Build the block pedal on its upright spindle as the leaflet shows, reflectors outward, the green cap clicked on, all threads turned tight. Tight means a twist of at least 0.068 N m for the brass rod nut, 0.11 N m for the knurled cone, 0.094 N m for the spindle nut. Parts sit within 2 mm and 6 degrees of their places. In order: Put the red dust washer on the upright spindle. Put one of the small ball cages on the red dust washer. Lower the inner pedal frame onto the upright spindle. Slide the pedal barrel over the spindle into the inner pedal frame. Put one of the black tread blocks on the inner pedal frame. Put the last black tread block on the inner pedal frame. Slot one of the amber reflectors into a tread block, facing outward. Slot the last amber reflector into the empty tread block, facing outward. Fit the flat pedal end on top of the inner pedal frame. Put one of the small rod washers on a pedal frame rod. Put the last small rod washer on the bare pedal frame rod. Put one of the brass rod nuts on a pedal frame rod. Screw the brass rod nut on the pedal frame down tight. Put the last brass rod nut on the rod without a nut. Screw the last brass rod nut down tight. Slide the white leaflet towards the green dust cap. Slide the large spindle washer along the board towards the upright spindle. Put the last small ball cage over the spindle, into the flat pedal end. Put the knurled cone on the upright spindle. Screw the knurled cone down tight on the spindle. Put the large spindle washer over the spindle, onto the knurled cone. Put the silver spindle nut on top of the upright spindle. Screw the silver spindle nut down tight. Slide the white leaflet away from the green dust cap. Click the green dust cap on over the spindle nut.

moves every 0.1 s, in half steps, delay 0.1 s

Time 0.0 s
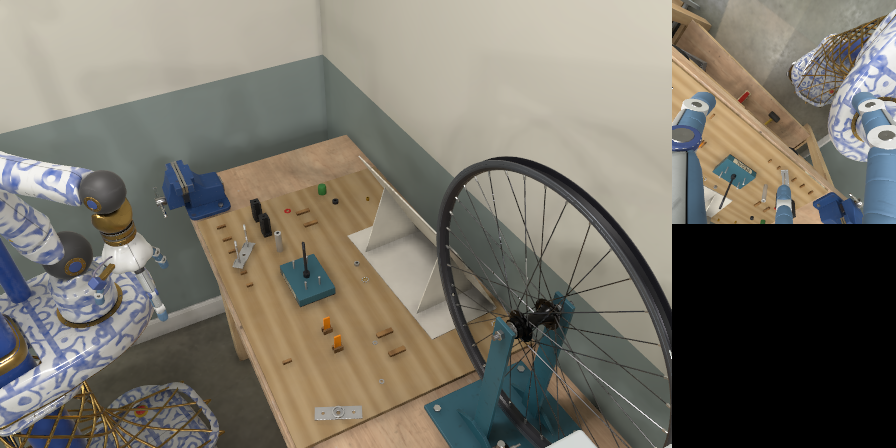C542 R393715443500600500432501573142t500418647i571541647m429541647e314655464

hold
R500494500
R500480500e500482500
R500464500e500464500
R500458500e500454500
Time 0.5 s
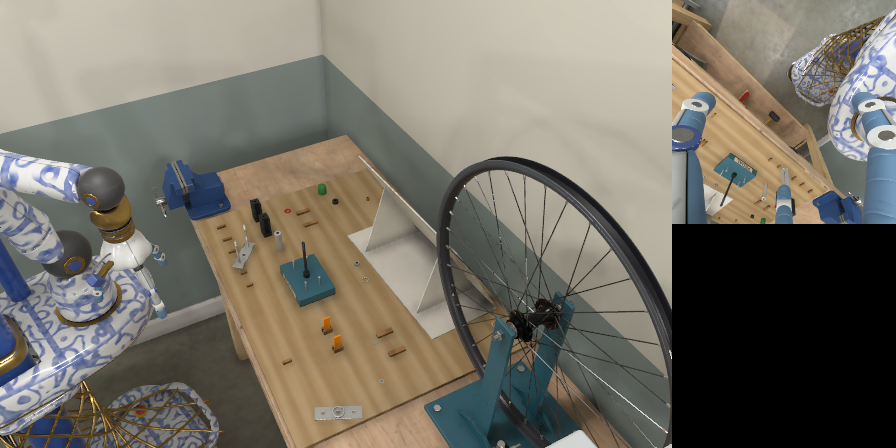C542 R393712443501600500432501573142t500418647i571541647m429541647e314654464

R500462500e500456500
R500472500e500468500
hold
hold
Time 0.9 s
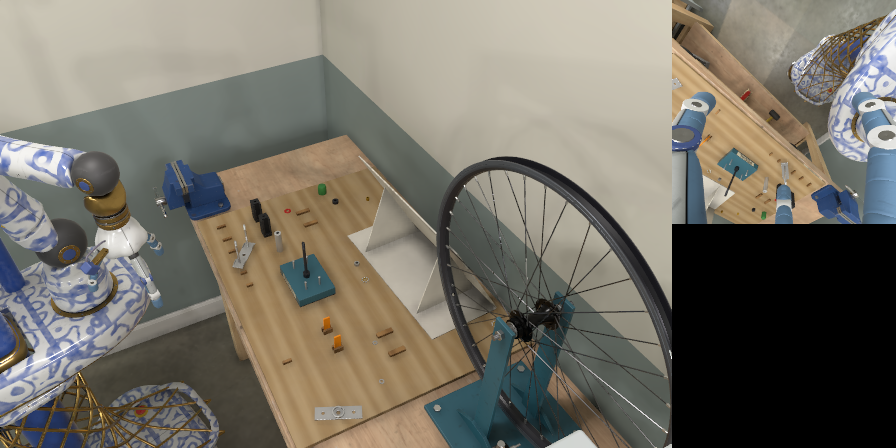C542 R393705443500600500432501573142t500418647i571541647m429541647e314645464

hold
hold
hold
B505498493
B514493479
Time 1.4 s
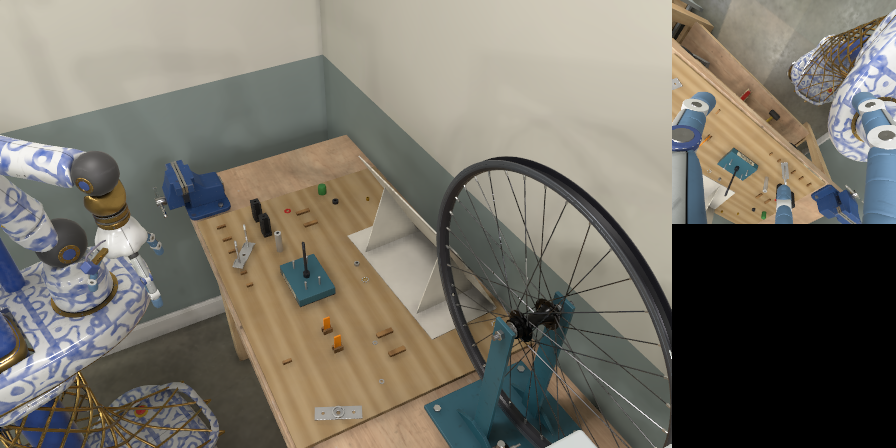C542 R393705443501600500432501573142t500418647i571541647m429541647e314645464

B525486463
B534481450
B539478442
B540477439
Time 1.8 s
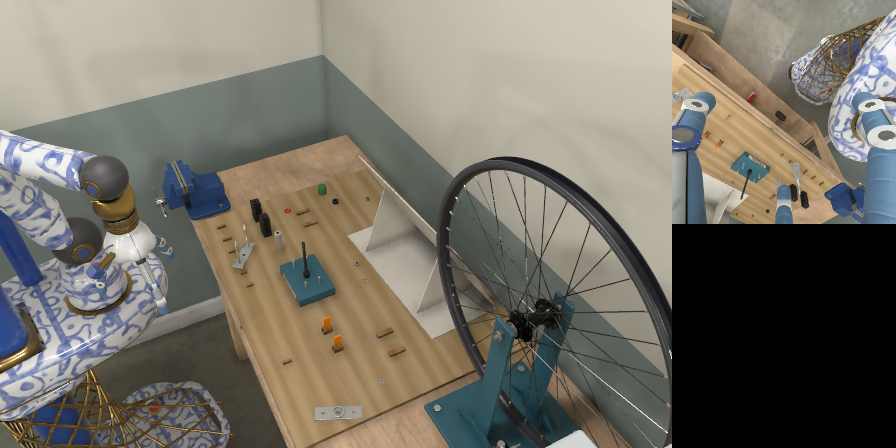C542 R401705438501600500441501581142t500418647i571541647m429541647e327645469

B538478442
B533481451
B524487464
B513493481
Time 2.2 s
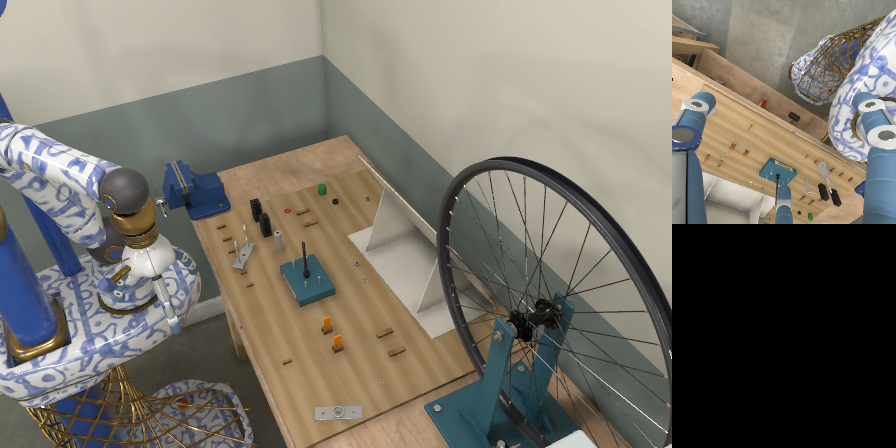C542 R411705429500600500454501589142t500418647i571541647m429541647e341645471

hold
hold
hold
hold
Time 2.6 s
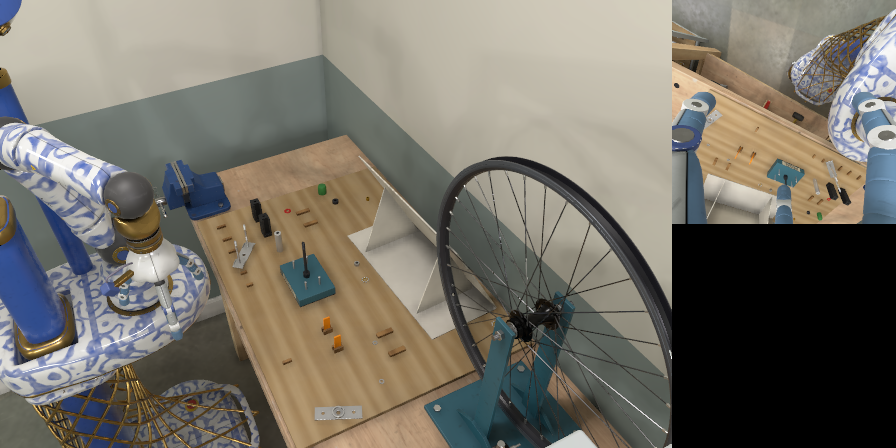C542 R411705427500600500456501590142t500418647i571541647m429541647e342645471

hold
hold
R509492482500504500500t500504500i497498500m503498500
R520484466503510499500t500505500i496498500m504498500
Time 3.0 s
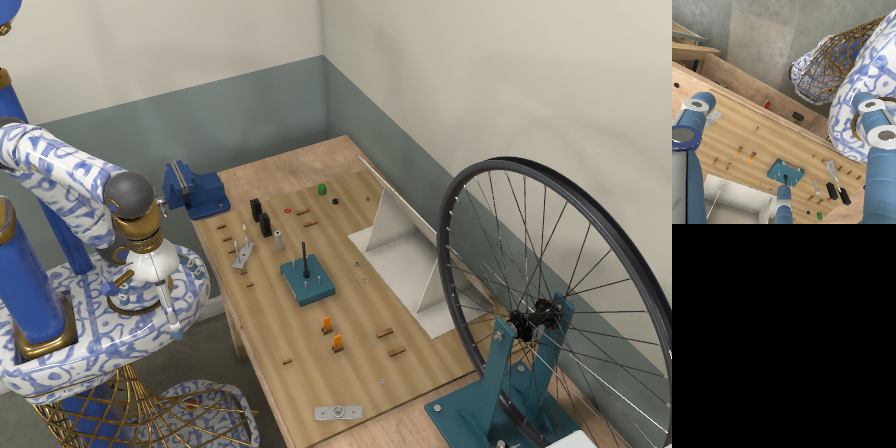C542 R412705427500600500456501590142t500418647i571541647m429541647e342645471

R535478460504514500500i496498500m504498500
R545480470504518500500t500504500i496498500m504498500e580484506
R545492508503518499500t500503500i496498500m503498500
R539510550503518499500t500503500i497498500m503498500
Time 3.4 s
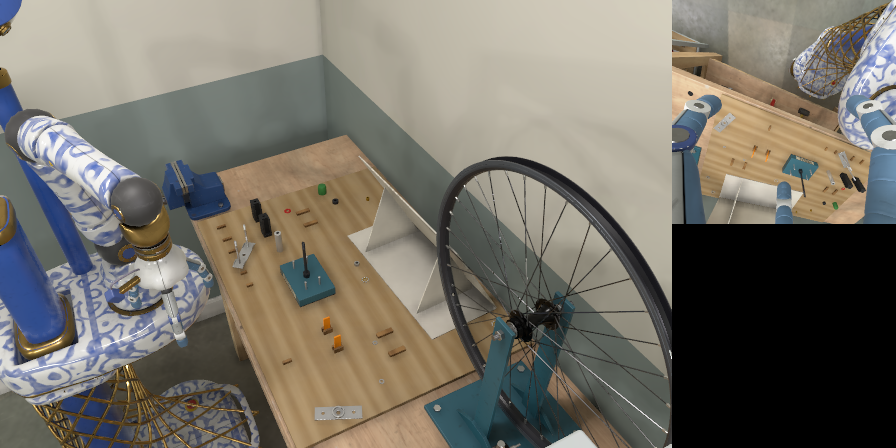C542 R421701422500600503468497595133t500425647i564537647m436537647e358642472

R530520572504518500500t500503500i497498500m503498500
R528520576504518500500t500503500i497498500m503498500
R529520574504518500500t500503500i497498500m503498500
R528522576506520501500t500503500i497498500m503498500
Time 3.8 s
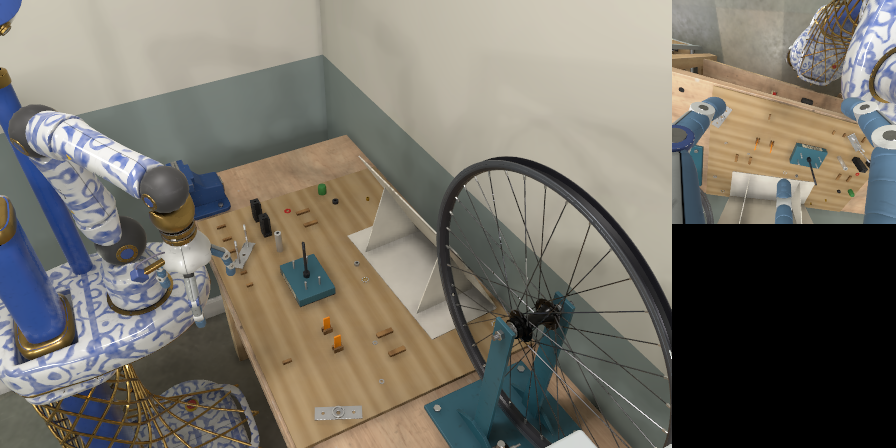C542 R426705435501600505479495598125t500429647i561535647m439535647e356642474

R530522577506518501500t500503500i497498500m503498500
R528522576506518501500t500503500i497498500m503498500
R528520576506518501500t500503500i497498500m503498500
R528520576506518501500t500503500i497498500m503498500
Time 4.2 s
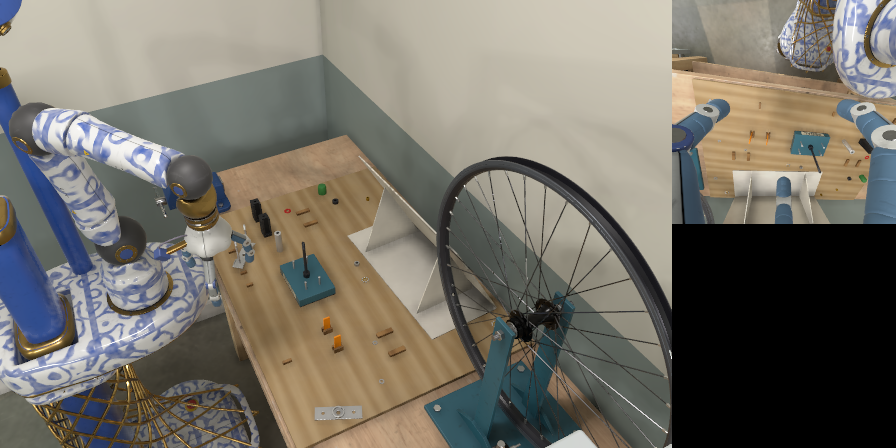C542 R433710454501600509495491599116t500433647i557533647m443533647e357641476

R528522576506518501500t500503500i497498500m503498500
R528522576506518501500t500503500i497498500m503498500
R529522574508518502500t500503500i496498500m503498500
R529520574508518502500t500503500m503498500
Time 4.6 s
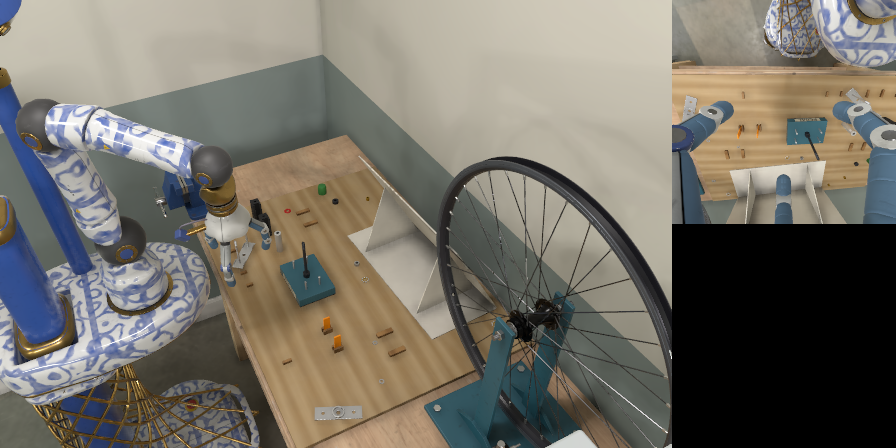C542 R439715470501599513508487599109t500437647i554530647m446531647e360641479

R529520574506518501500t500503500i496498500m504498500
R528520576506518501500t500503500i496498500
R528522576506518501500t500503500m504498500
R530522577506518501500t500503500i496498500m504498500
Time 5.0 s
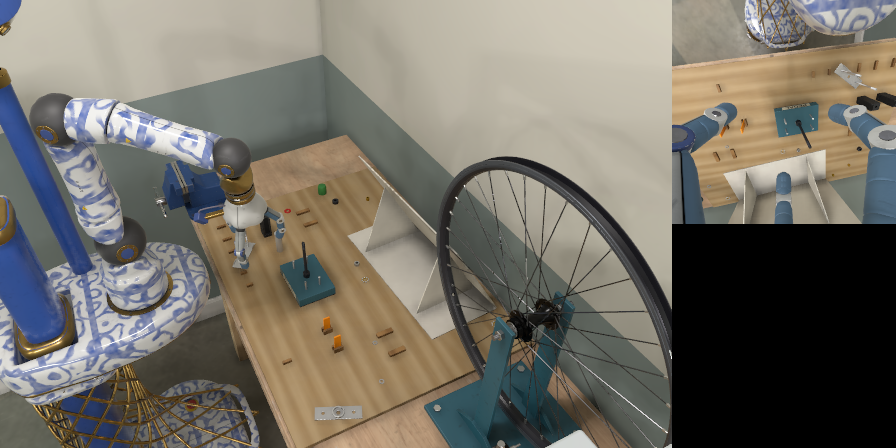C542 R445720486501599517521483596100t500440647i549528647m450529647e365640482

R529522574506518501500t500503500i496498500m504498500
R529522574505518503500t500504500i496498500m504498500
R529520574505518503500t500504500i496498500m504498500
R531520575508518502500t500504500i496498500m504498500
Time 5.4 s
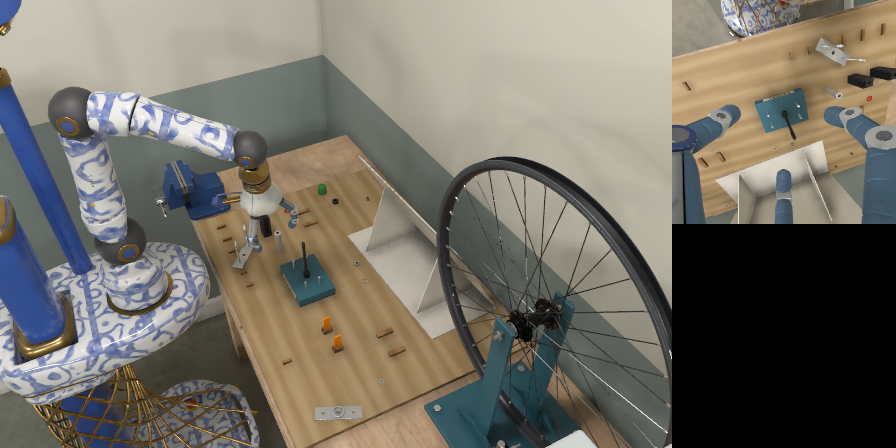C542 R450724500501598520533481593092t500444647i546526647m454526647e371640486

R530522577508518502500t500503500i496498500m504498500
R531522575505518503500t500503500i496497500m504498500
R531520575505518503500t500503500i496497500m504498500
R529520574508518502500t500504500i496497500m504498500
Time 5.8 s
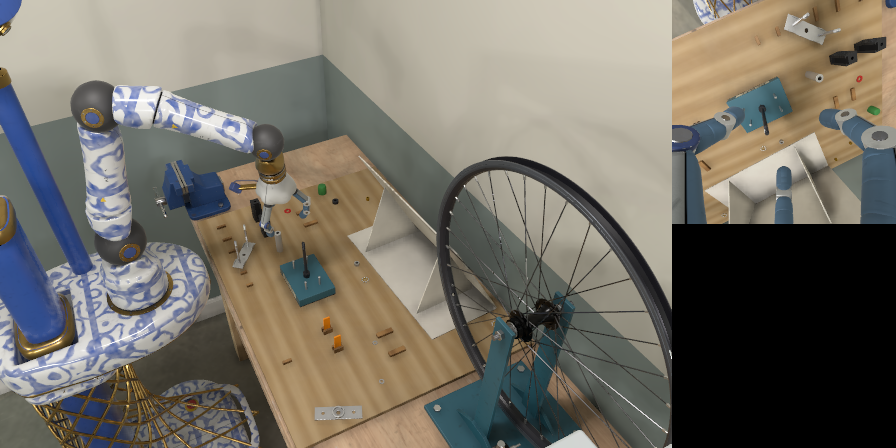C542 R457729518501597524547479586082t500448647i541523647m459524647e380641495

R529520574508518502500t500504500i496498500m504497500
R531522575505518503500t500505500i495498500m504497500
R531524575505518503500t500505500i495497500m505497500
R529526574507518504500t500505500i495497500m505498500
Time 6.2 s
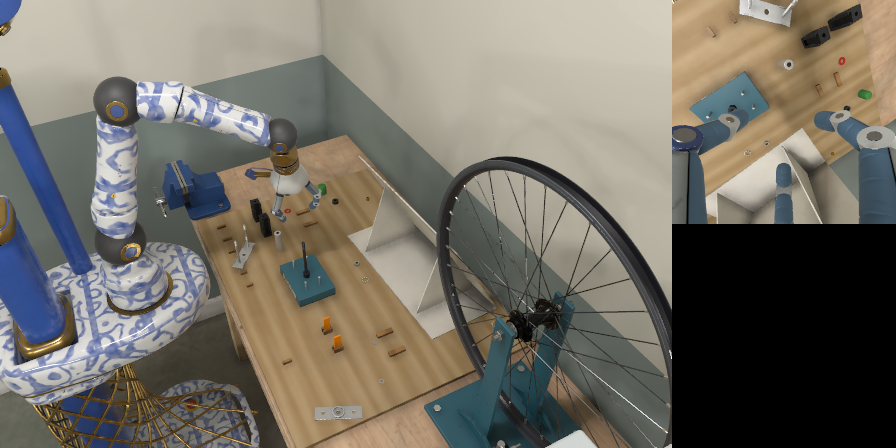C542 R463734535502596527558477578071t500454647i536521647m463521647e388644503

R528530571507516504500t500505500i495497500m505497500
R527536569507516504500t500505500i495497500m505497500
R526542568505518503500t500505500i495497500m505497500
R525546565505518503500t500506500i495497500m505497500e532528546
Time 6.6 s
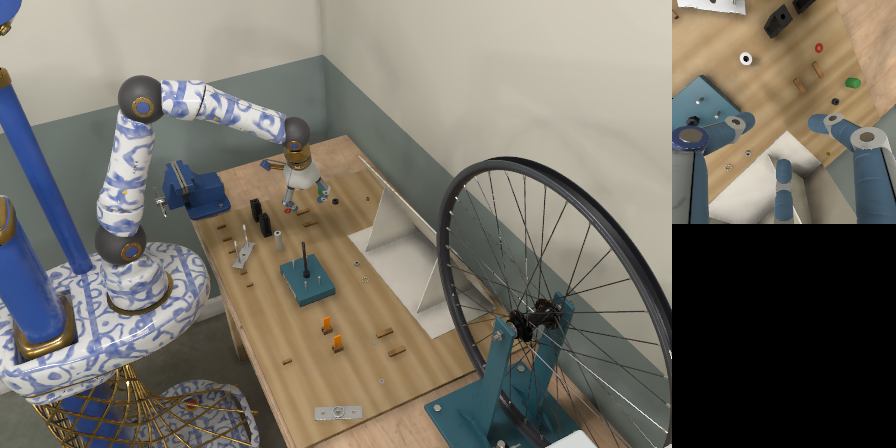C542 R468742550501595531569477569058t500460647i530517647m469518647e396648512

R524548562507518504500t500506500i495497500m505497500e532530546
R524550562507518504500t500506500i495497500m505497500
R525550560507518504500t500506500i495497500m505497500
R524550562507516504500t500506500i495497500m505497500
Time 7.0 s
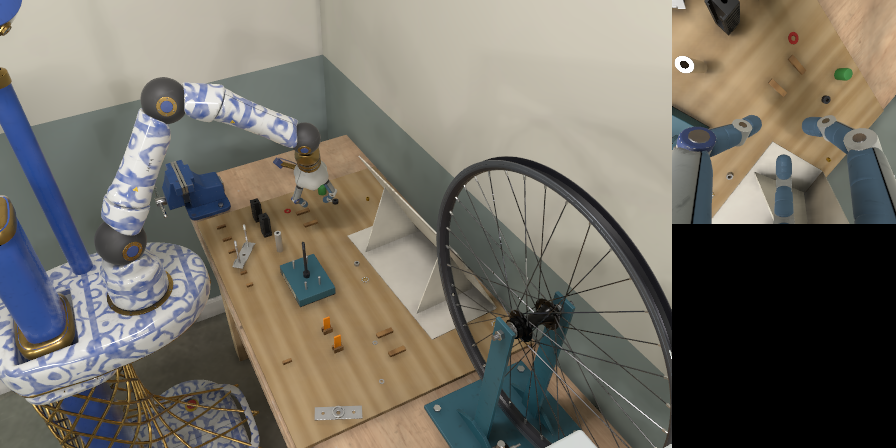C542 R473752563502594534578477558044t500467647i524514647m475514647e403655522

R524550562507516504500t500506500i495497500m505497500
R524550562507516504500t500506500i495497500m505497500
R524550562507518504500t500506500i495497500m505497500
R524550562504518505500t500506500i495497500m505497500
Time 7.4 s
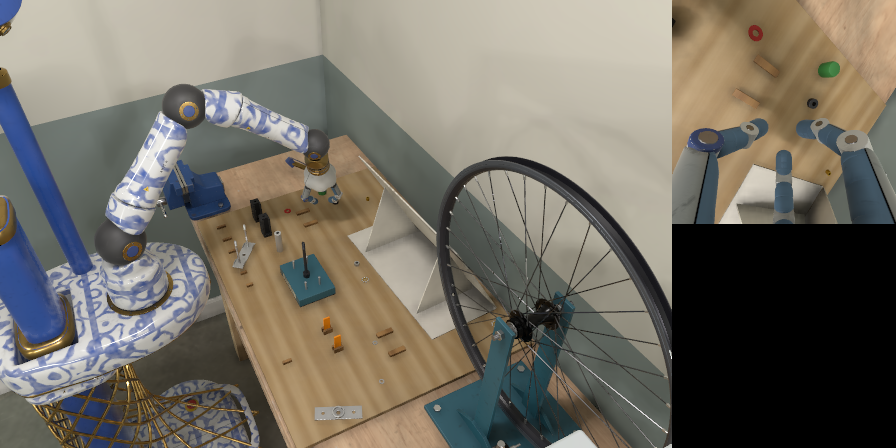C542 R477762575502593538585478549032t500474647i519511647m480512647e408662528

R525548560505514503500t500506500i495497500m505497500
R522544557505510503500t500506500i495497500m505497500
R518534543t500506500i494497500m506497500
R511522531t500506499i494497499m506497499
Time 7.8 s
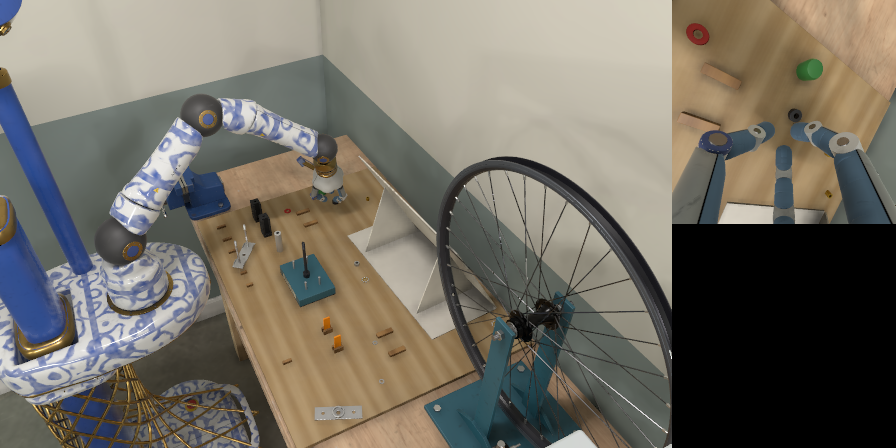C542 R482772588502592540590481540017t500482647i513507647m486508647e416674536

R506510514t500506499i494497499m506497499
Rt500505500i495497500m505497500
R503500499t500504500i496497500m504497500
Rt500504500i496497500m504497500
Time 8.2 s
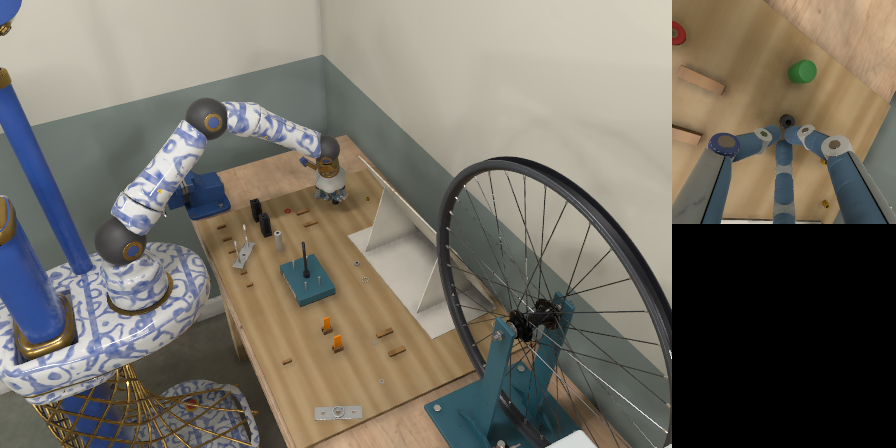C542 R483774590502591540590480540003t500489647i507504647m492505647e416676537

R500500500t500505500i496498499m505497499
hold
Rt500505500i497499499
Rt500503498i494497497m506497497
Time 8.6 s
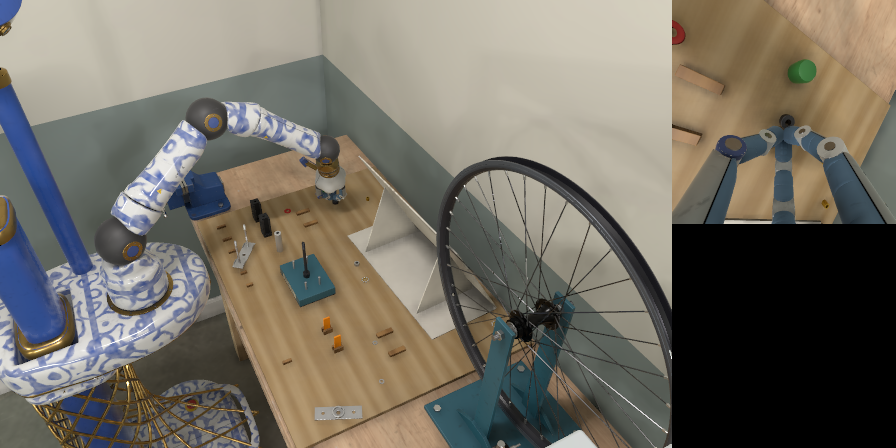C542 R483774590503591541590480540000t500492648i507504648m493504648e416676537

Rt500504497i492496496m508496496
Rt500504497
Ri493496496
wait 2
Rm507496496
R501498498
Ri494496496
Rm506496496
hold
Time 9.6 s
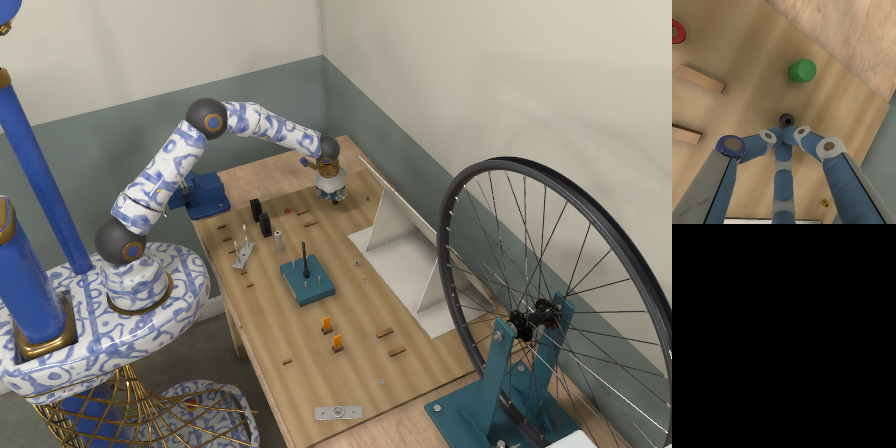C542 R483774590503591541589480540000t500492647i506503647m494503647e416675537

hold
R501500503
R501502507
R502504510
R501504512
R501502512
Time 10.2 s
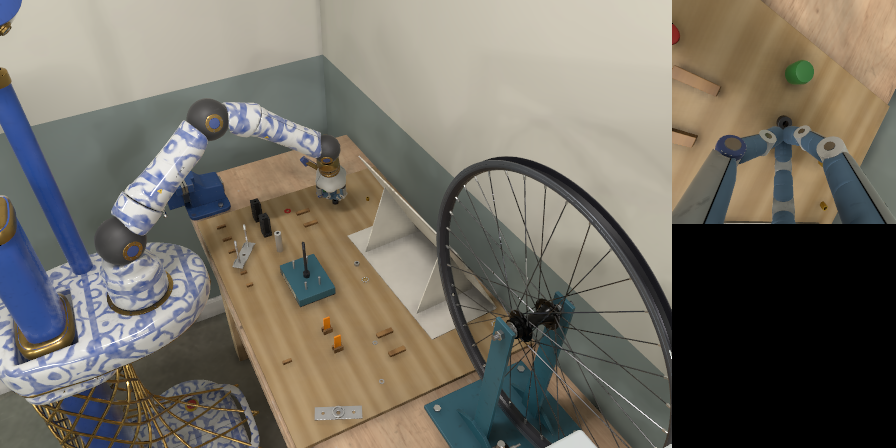C542 R483774592503591540589480540000t500492647i506503647m494503647e417677538

R501502512i495497497
R502502513
R502502513t500504498
R502502510m505497497
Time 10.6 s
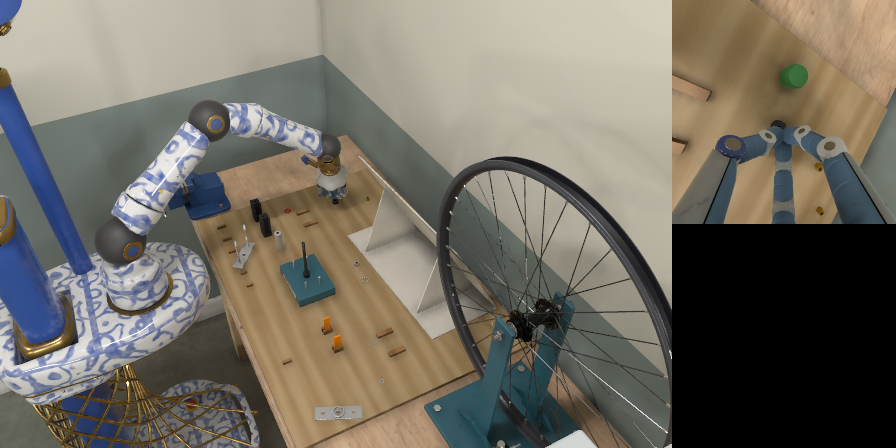C542 R483775595503591540589480540000t500492647i506503647m494503647e417678539

R500502509
R501502512
R501502512
R501502512
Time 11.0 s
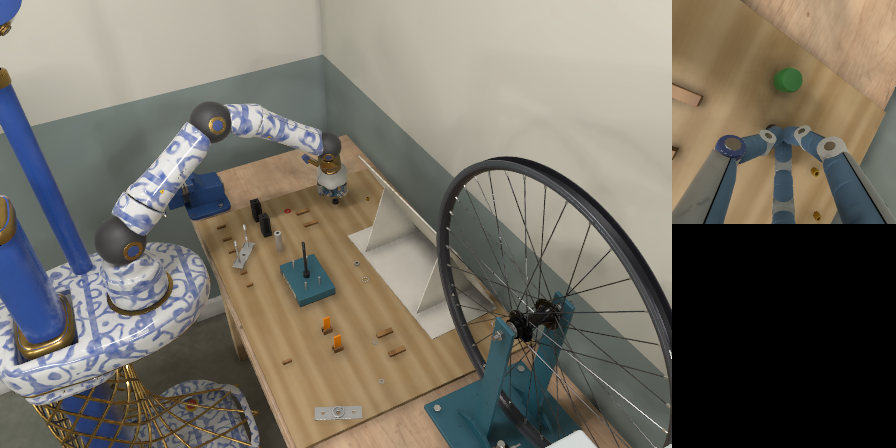C542 R484775596503591540590480540000t500492647i506503647m494503647e417679540

R501502512
R502502513
R502504510
R502504510
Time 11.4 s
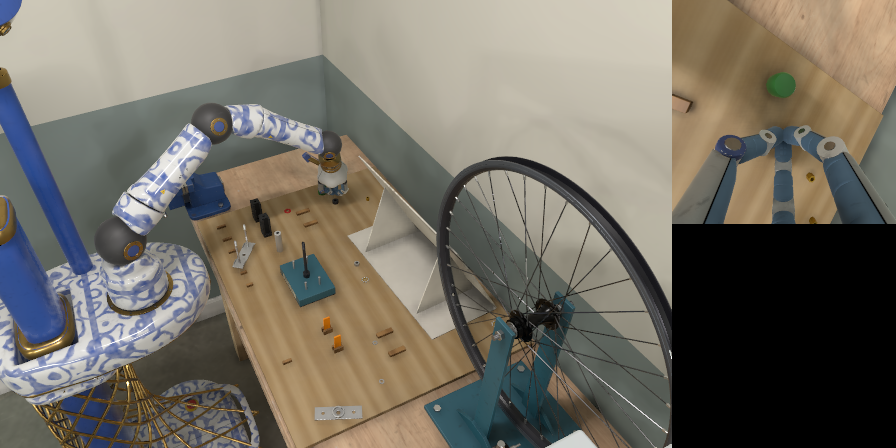C542 R484776599502591540590480540000t500492647i506503647m494503647e417681541

R502504510
R503506508
R500508504
R501510503
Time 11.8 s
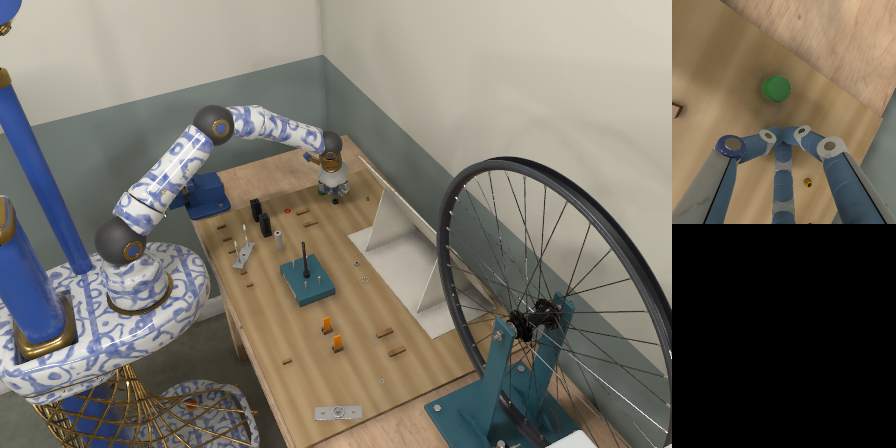C542 R484777601502591540590480540000t500492647i506503647m494503647e418683542

R499512502
R500512500
R500510500
R500510500
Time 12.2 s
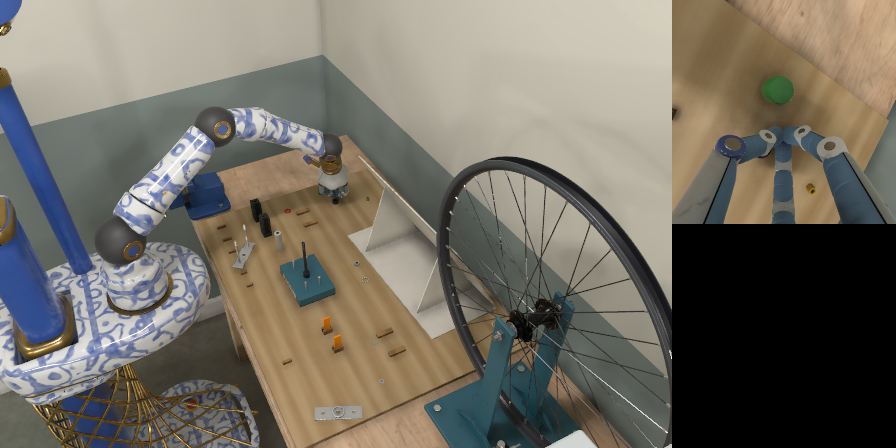C542 R484780601502591541590480540000t500492647i506503647m494503647e419684543

R500512500e498508508
R501512498
R500512500
R500500500t500513492i482489487m517489487
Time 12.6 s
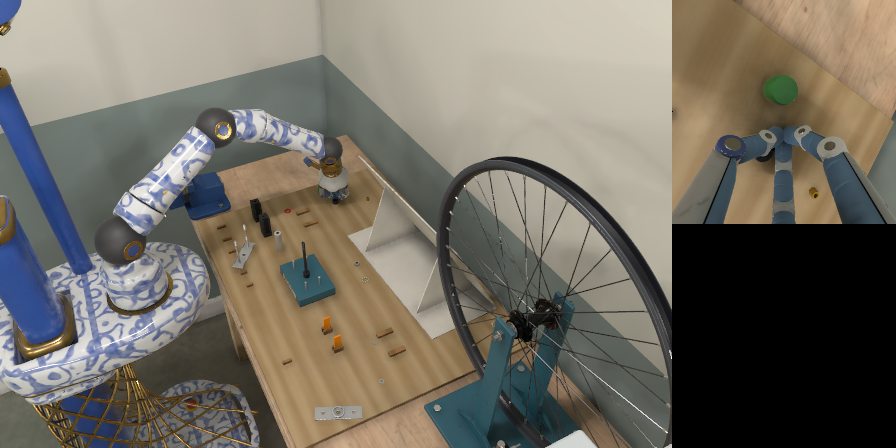C542 R484782601503591541590480540000t500492646i506503647m494503647e419686544

Rt500523485i471483474m529483475
Rt500528480i465480466m534480466
R500498500
Rm534481467
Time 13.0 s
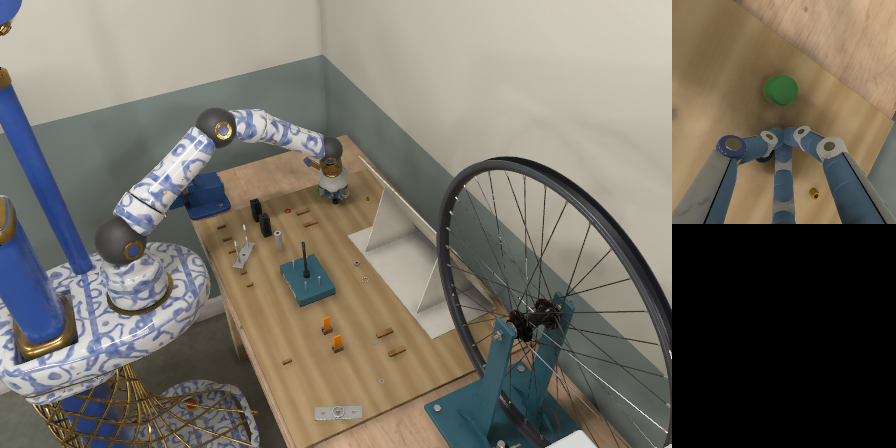C542 R484782601503591541590480540000t500494645i505502646m495502646e419686544

hold
R500500496t500526481i467481468m533481468
R499500488t500520486i473485476m527484476
R497500480t500514491i480489484m520488484
R494502472t500507495i488493491m512492491
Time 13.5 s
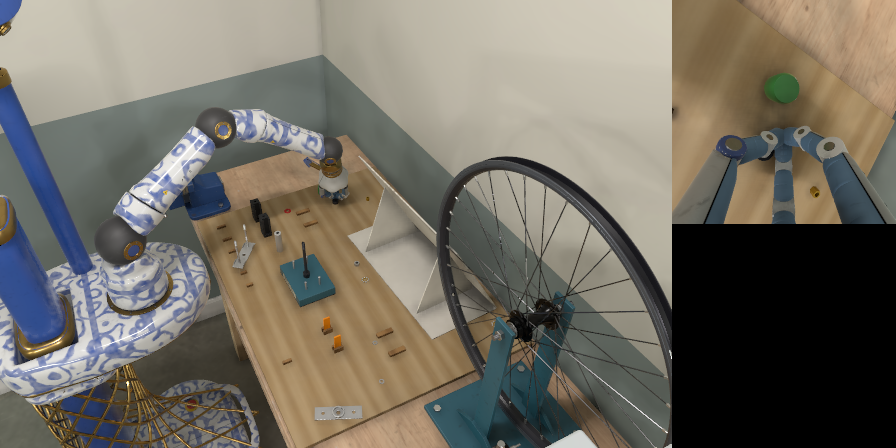C542 R484782600503591541590480540000t500494645i505502646m495502646e419685543

R494502465t500511494i484491489m516490489
R491502461t500514492i479489485m519489486
R490504459t500513493i481490487m518490487
R491502457t500516491i477488484m522488484
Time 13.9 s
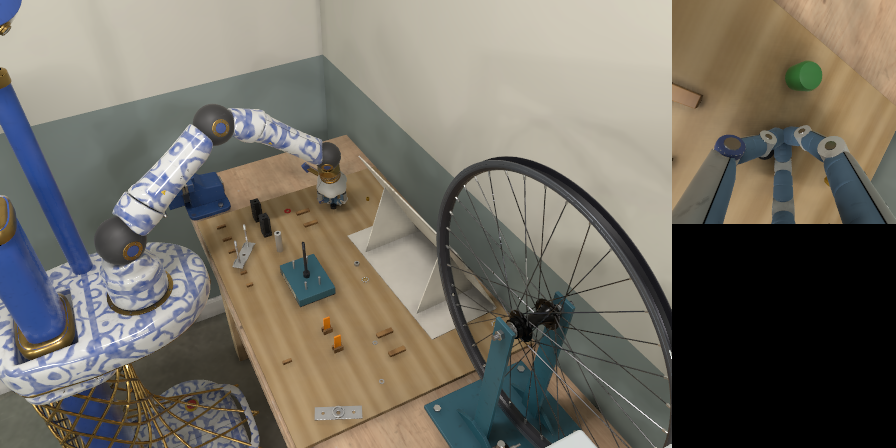C542 R483782594503591541589479540000t500493645i506502646m495502646e418681540

R493502458t500519489i474485480m525486480
R493502458t500522486i471484475m528484476
R491502457t500524484i468482471m531482472
R491502457t500525482i466481468m533480469
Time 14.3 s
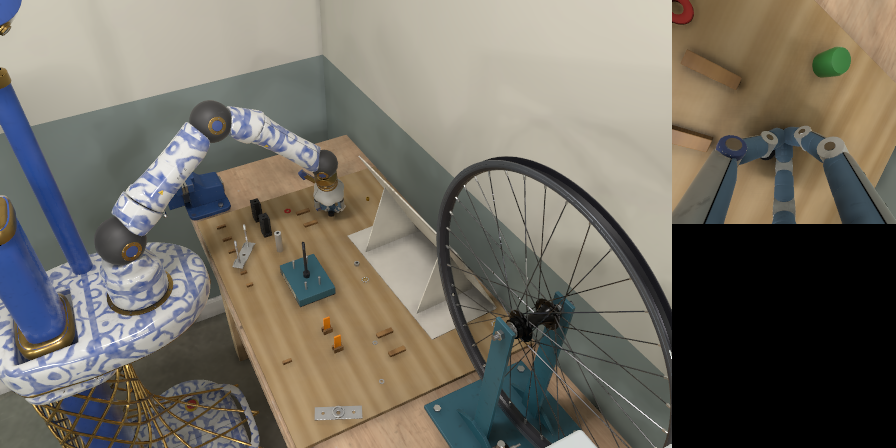C542 R481782585503591541589479540000t500494645i505503647m495503646e418676536

R493502458t500526481i465480466m534480467
R493502458
R491502461
R492502464
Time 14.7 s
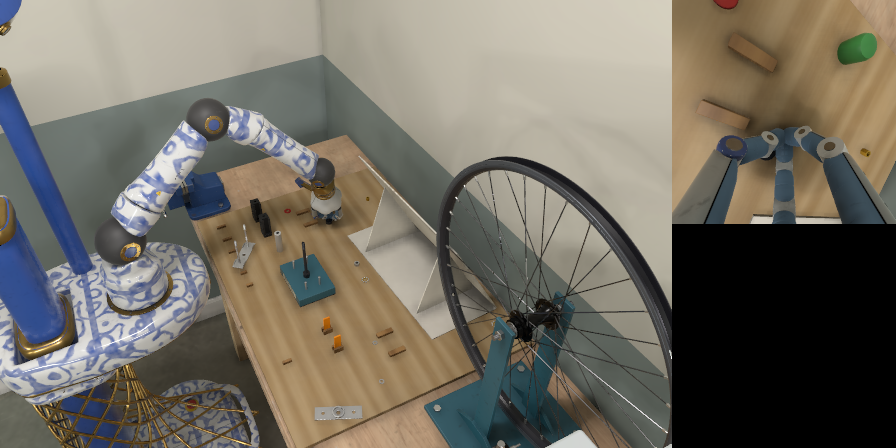C542 R479782575503591541589479540000t500494645i505503646m495503646e419671530

R493502469
R496502478
R498502483
hold
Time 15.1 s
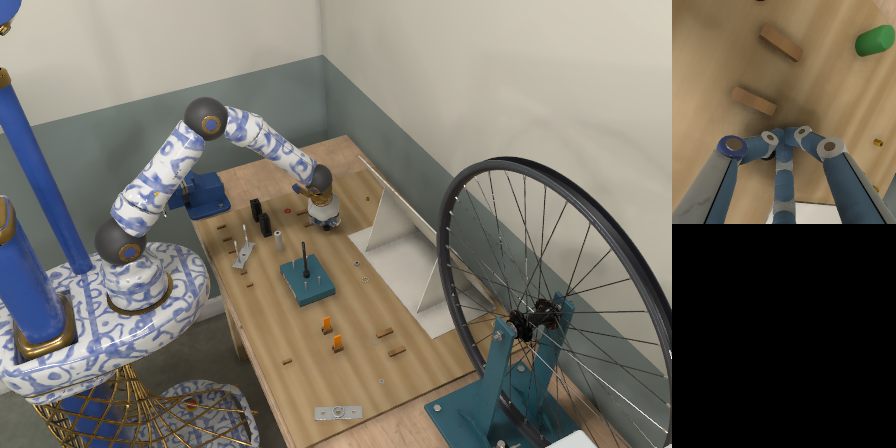C542 R478782569503591541589479540000t500495645i505503646m496503646e419670527

hold
hold
R502492505
R502482510
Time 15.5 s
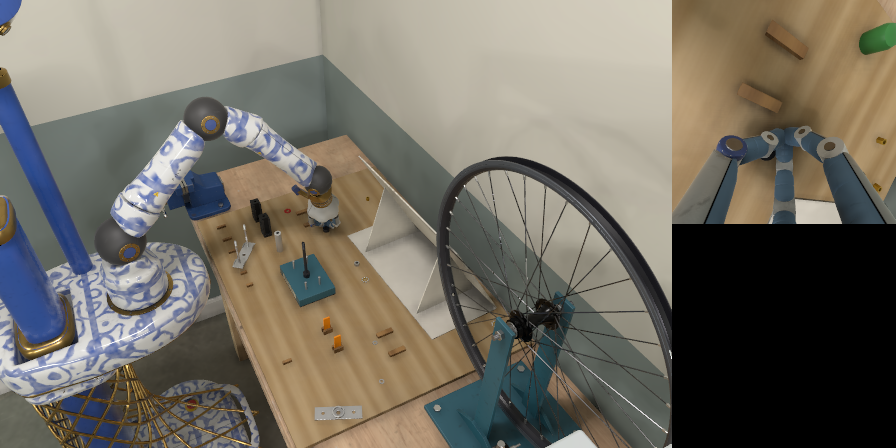C542 R478782569503591541589480540000t500494645i505503646m495503646e418669527

R502476510
R500476504
R499484502
R500494500
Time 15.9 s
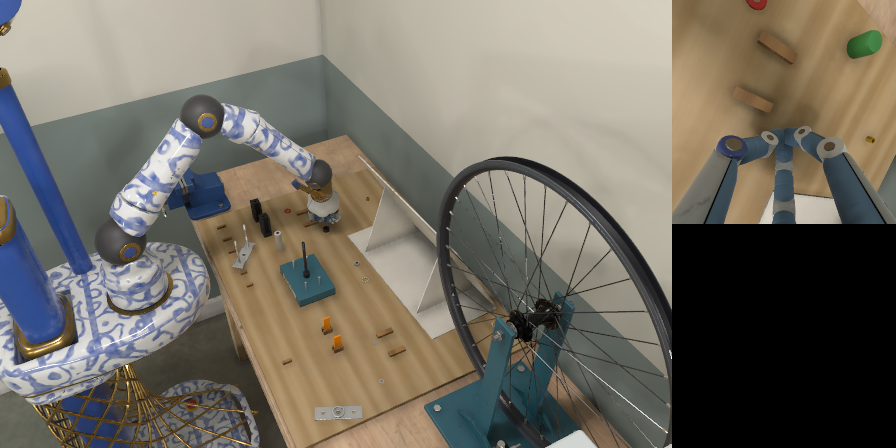C542 R478777570503591541589480540000t500494645i505503646m495503646e416668527

hold
hold
R513498514497518501500t500523484i468481471m532482472
R525496529494538503500t500517489i475485480m525486480
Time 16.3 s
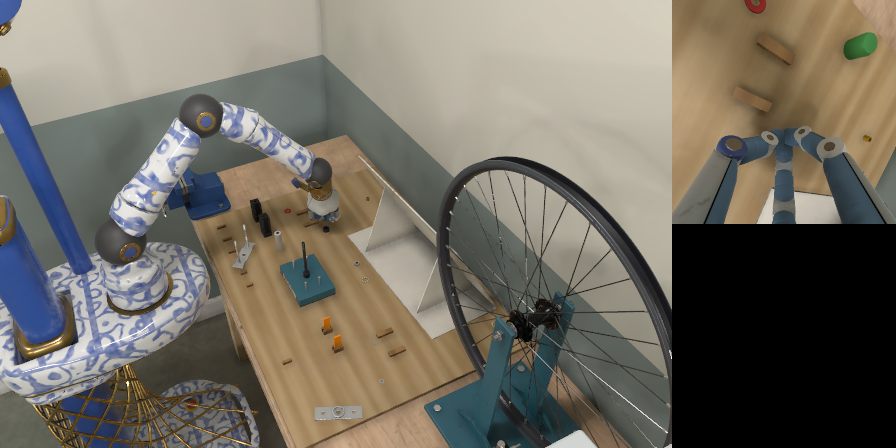C542 R478777570503591540590480539000t500494645i505503646m495503646e416668527

R537494542491554504500t500511493i482489487m518490487
R545492548490564502500t500505497i490493493m510495494
R549492553492568498500t500500499i496497497m504499498
R548492555496570495500i496497497m504499498
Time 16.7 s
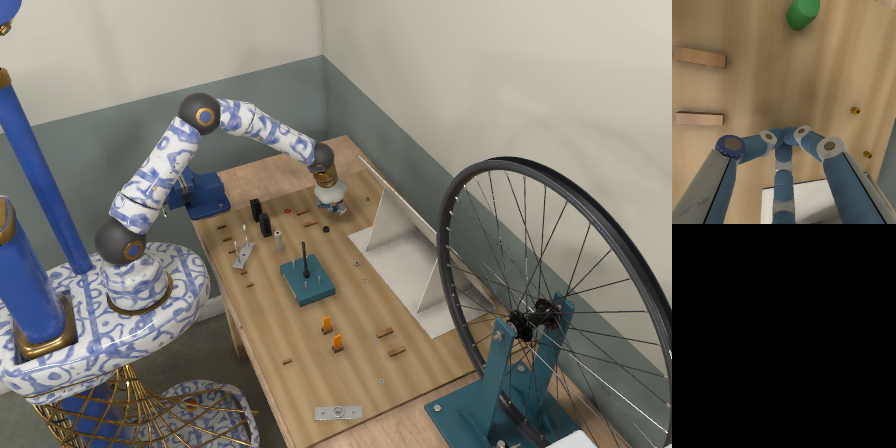C542 R488776580517594529599484495000t500492646i506502647m494503647e412674541

R548492555498572495500i496497497
R549492553502570492500
R547494552503568490500
R543494547506562489500
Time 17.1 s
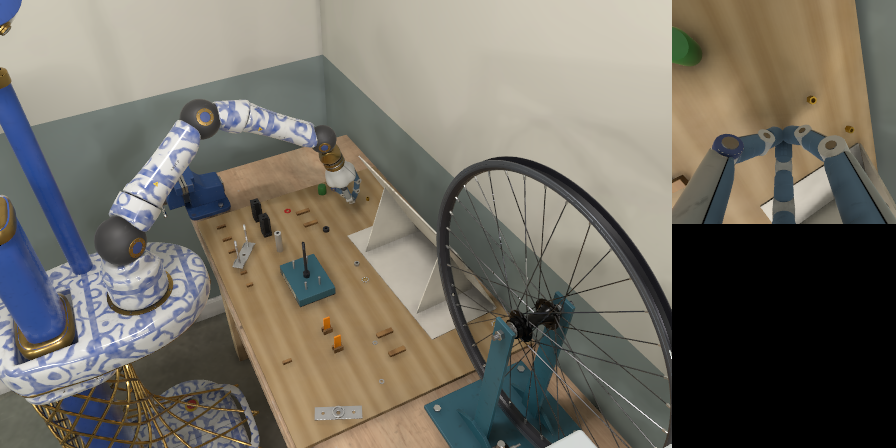C542 R497775590530594518586482453000t500491646i507502647m494503647e408684551

R533494540506546489500
R525496526505526491500
R513498514503512495500
R504500505501504498500t500503499
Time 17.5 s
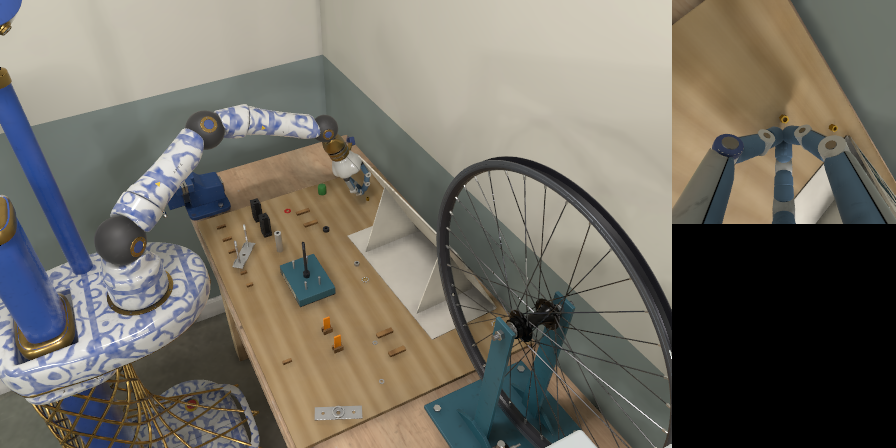C542 R504774597539592511568479430000t500491646i507502647m494503647e408696558

hold
hold
R503500499
R506500501
R508502502
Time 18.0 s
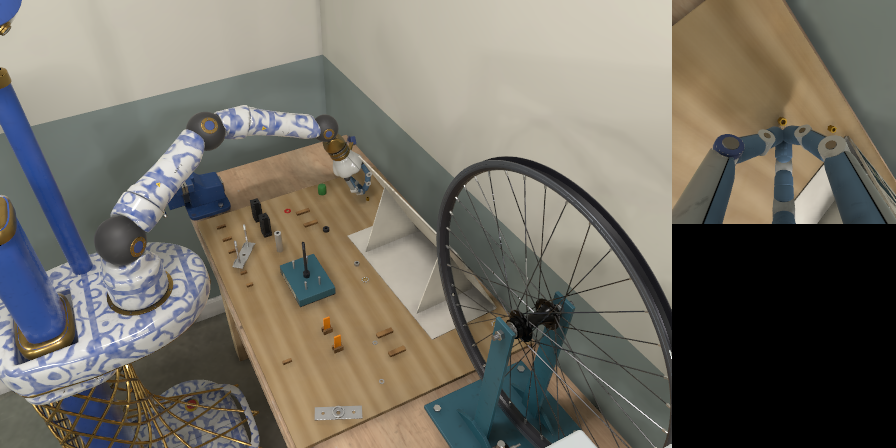C542 R504774597539592511568479429000t500491646i507502647m494503647e408696558

R510504503
R510506503
R511504501
R511502501
